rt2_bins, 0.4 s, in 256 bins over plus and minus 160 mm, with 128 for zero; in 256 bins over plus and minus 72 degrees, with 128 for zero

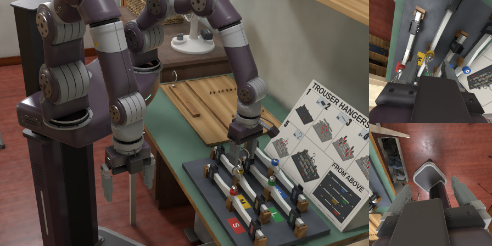R 311 -279 211, 0 0 -100, -52 -85 0, 94. L 470 86 136, 0 0 -100, 43 90 0, 56. Base. Camera 780 -980 931, -36 76 -53, 89 46 6

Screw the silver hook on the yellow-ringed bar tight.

0 128 128 128 128 128 128 0 128 128 128 128 128 128 254 128 128 128
